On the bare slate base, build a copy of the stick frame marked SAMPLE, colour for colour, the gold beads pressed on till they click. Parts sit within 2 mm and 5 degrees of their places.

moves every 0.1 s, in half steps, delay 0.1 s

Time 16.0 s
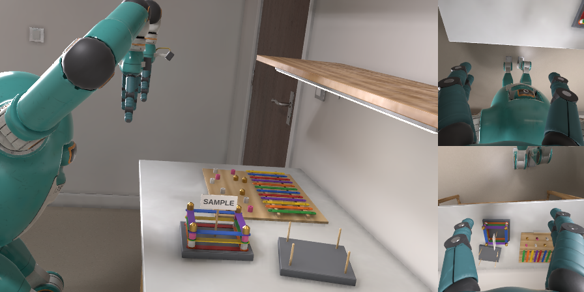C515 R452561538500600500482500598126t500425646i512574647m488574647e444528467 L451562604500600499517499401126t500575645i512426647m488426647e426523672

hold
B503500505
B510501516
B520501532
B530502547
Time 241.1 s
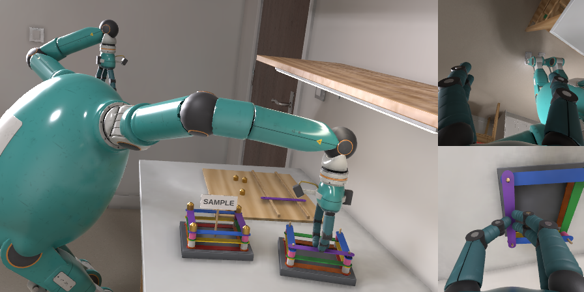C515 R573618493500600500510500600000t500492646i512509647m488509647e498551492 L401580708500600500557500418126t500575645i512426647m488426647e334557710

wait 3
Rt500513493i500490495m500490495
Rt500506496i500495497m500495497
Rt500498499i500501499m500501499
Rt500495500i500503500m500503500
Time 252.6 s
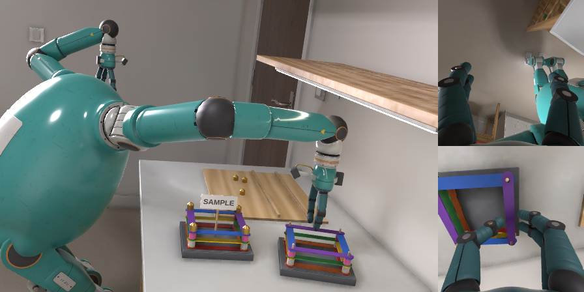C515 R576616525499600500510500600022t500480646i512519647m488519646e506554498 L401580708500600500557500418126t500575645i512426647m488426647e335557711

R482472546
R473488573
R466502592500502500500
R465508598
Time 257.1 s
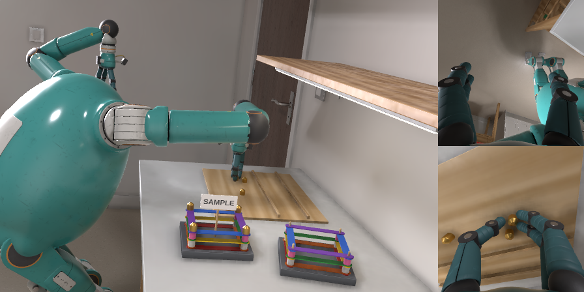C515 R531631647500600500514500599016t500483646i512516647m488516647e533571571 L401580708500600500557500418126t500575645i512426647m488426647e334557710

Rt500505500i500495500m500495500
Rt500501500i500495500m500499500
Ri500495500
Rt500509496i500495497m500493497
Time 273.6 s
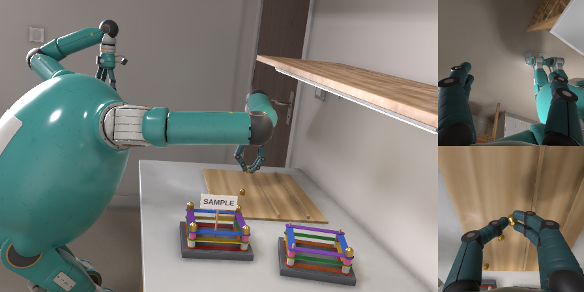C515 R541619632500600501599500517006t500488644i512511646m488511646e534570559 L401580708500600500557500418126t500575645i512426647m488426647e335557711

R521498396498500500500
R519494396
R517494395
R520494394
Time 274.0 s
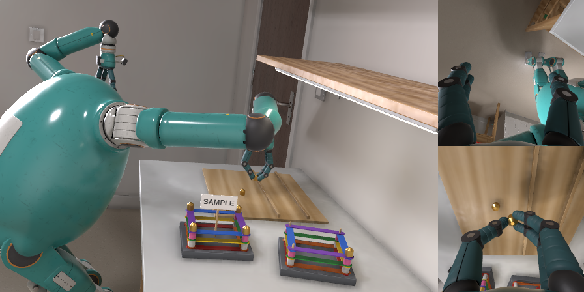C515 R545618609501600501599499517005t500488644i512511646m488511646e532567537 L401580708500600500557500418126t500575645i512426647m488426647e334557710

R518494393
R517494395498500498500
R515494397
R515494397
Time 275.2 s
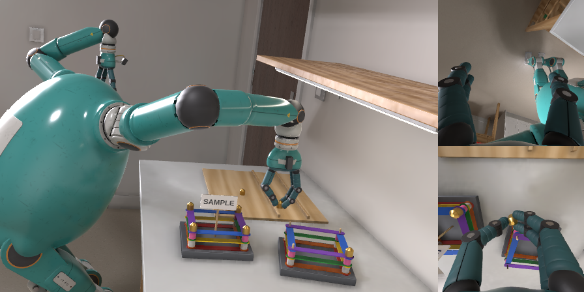C515 R555612538503600501598497517005t500488644i512511646m488511646e495548492 L401580708500600500557500418126t500575645i512426647m488426647e335557711

R508500394
R508500394
R508500394
R508500394500500498500
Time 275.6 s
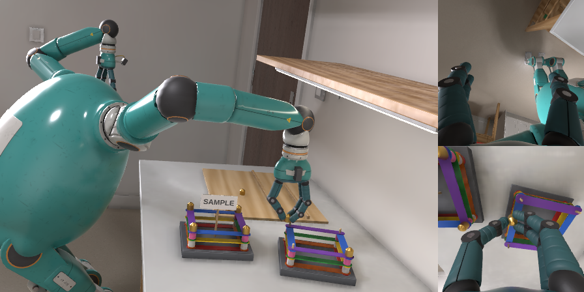C515 R557612515503600501598497517005t500488644i512511646m488511646e485544488 L401580708500600500557500418126t500575645i512426647m488426647e335557710

R507500400e479504489
R505500414
R502502434
R501508458
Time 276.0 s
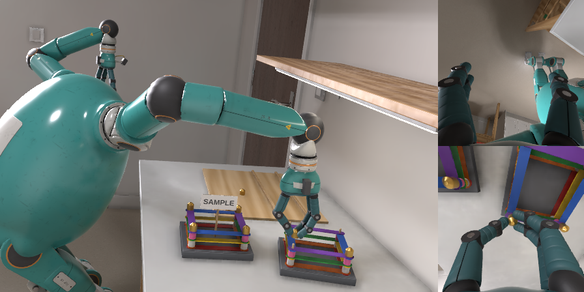C515 R558612494504600502598496517005t500488644i512511646m488511646e481544486 L401580708500600500557500418126t500575645i512426647m488426647e335557711

R503508478
hold
hold
hold
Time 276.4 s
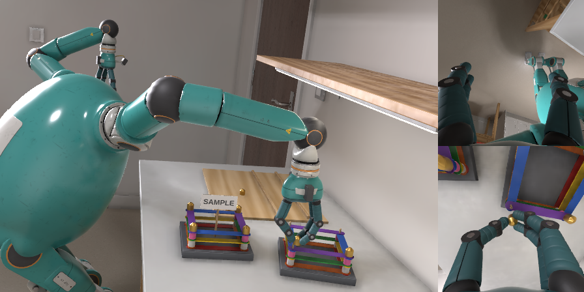C515 R558613490504600501598496517005t500488644i512511646m488511646e481544486 L401580708500600500557500418126t500575645i512426647m488426647e335557711

hold
hold
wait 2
R499500510501500504500
R497502520505500509500
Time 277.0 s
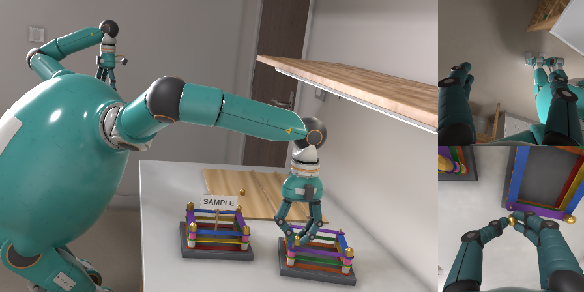C515 R558613490504600501598496517005t500488644i512511646m488511646e481544486 L401580708500600500557500418126t500575645i512426647m488426647e335557711

R497504520503500508500
R498504514501500506500
R499506508
R500510502
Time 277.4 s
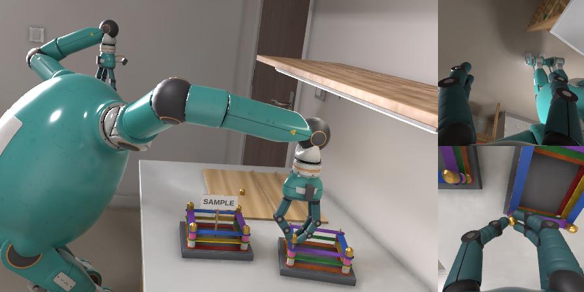C515 R557614494498600503599501517005t500488644i512511646m488511646e483545487 L401580708500600500557500418126t500575645i512426647m488426647e335557711

R498512500
R500512500t500517492i500485493
R500512500
R500512500
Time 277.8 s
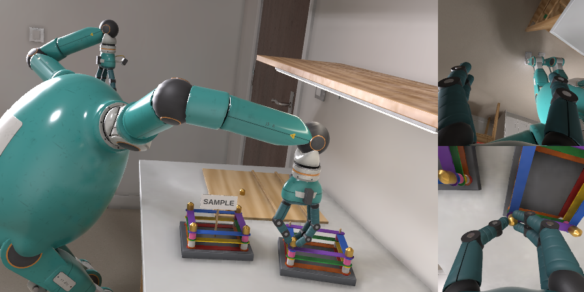C515 R557617494498600503599501517005t500488644i512511646m488511646e484545487 L401580708500600500557500418126t500575645i512426647m488426647e335557711

R500512500
R500512500
R500516500
R500520500
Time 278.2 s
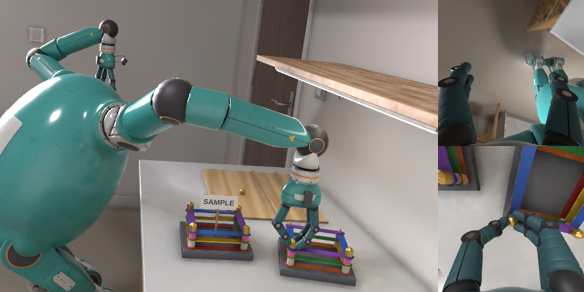C515 R557618494499600503599501517005t500488644i512510646m488511646e484545487 L400580708500600500557500418126t500575645i512426647m488426647e335557711

hold
R500516500
R500510500
R500504500
R500500500
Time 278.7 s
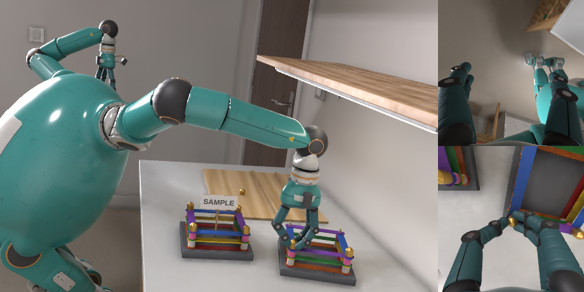C515 R557618494499600503599501517005t500488644i512510645m488511646e484545487 L400580708500600500557500418126t500575645i512426647m488426647e335557711

R500496500
R500496500
R500496500
hold
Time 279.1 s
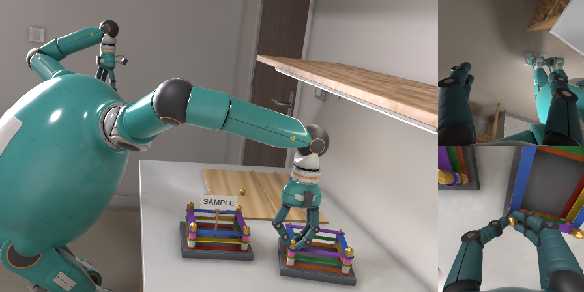C515 R557618494498600503599501517005t500488644i512510646m488511646e484545487 L401580708500600500557500418126t500575645i512426647m488426647e335557711

hold
Rt500509496i500493497m500492497
Rt500499500i500499500m500499500
Rt500498500i500501500m500501500
Rt500497500i500502500m500503500
Rt500497499i500503499m500504499
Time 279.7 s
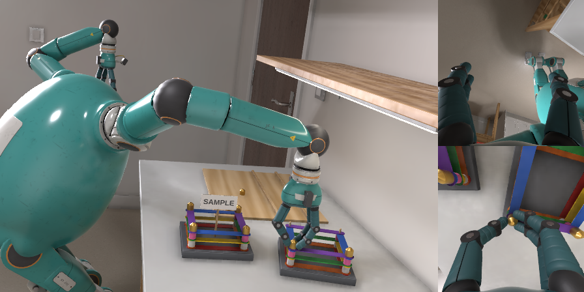C515 R557618494498600503599501517009t500486645i512512646m488512647e484545487 L401580708500600500557500418126t500575645i512426647m488426647e335557711

Rt500495500i500506499m500506499
Rt500496501i500506500m500506500
Rm500504500
hold
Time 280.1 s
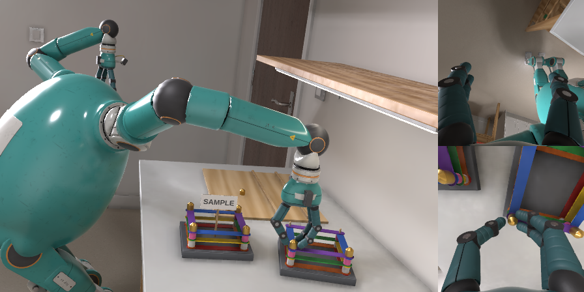C515 R557617494498600503599501517018t500482645i512517646m488518646e484545487 L401580708500600500557500418126t500575645i512426647m488426647e335557711

Rt500499500m500500501
Rm500499500
hold
R500492500
R500478500
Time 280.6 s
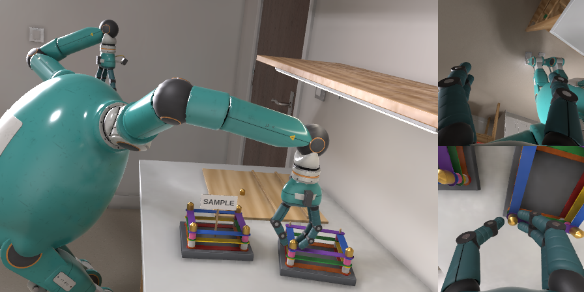C515 R557617494498600503599501517022t500480645i512519646m488519647e484545487 L401580708500600500557500418126t500575645i512426647m488426647e335557711

R497466510
R494464531
R488474561
R483492587
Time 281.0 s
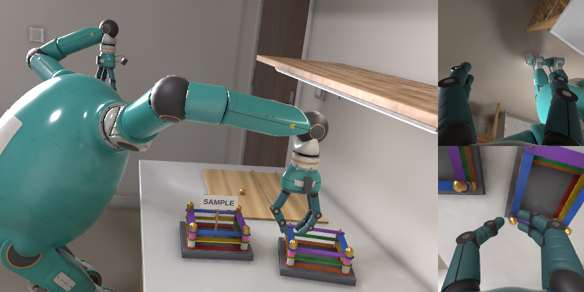C515 R556610499498600504599501517022t500480645i512519646m488519646e483544487 L401580708500600500557500418126t500575645i512426647m488426647e335557711

R479504602e508504501
R480506608498498500500
R480504608
R478504608500500500500
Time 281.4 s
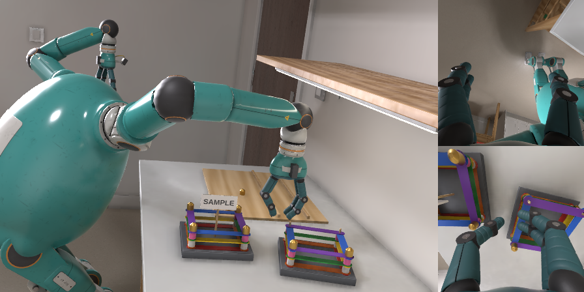C515 R552611521498600502598501518022t500480645i512519646m488519646e484544488 L401580708500600500557500418126t500575645i512426647m488426647e335557711

R478504608
R481506604
R480510606500500500500
R481514604
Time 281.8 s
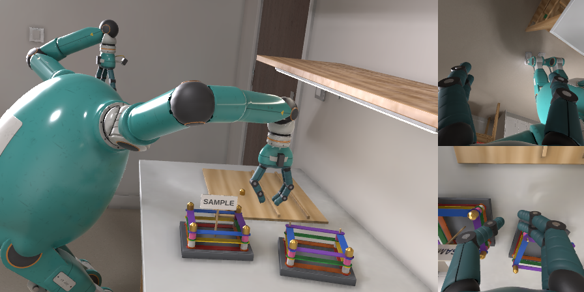C515 R547612545499600502598501518022t500480645i512519646m488519646e493546491 L401580708500600500557500418126t500575645i512426647m488426647e335557711

R481518604
R478520606500500498500
R478520606
R480518606
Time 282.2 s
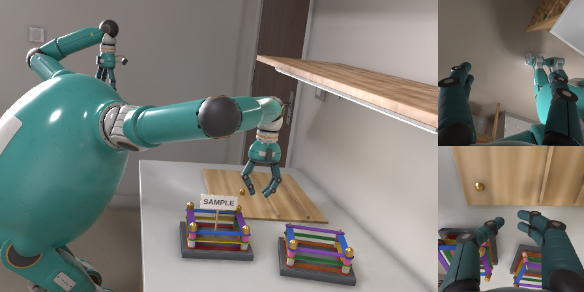C515 R543616569499600501598500518022t500480645i512519646m488519646e507553499 L401580708500600500557500418126t500575645i512426647m488426647e335557711

R483518605e569542575
R481518604500500500500e562534583
R481518602
R481518598
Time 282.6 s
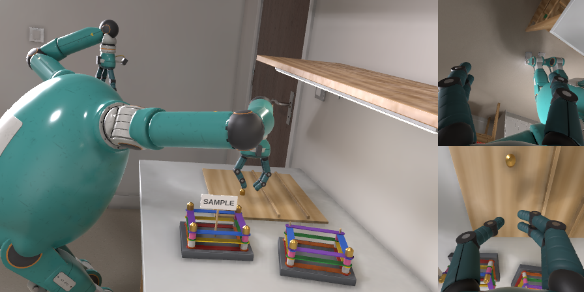C515 R539620592499600501598501518022t500480645i512519646m488519646e523562515 L401580708500600500557500418126t500575645i512426647m488426647e335557711

R483516587
R487512571500500498500
R492508547
R495504526
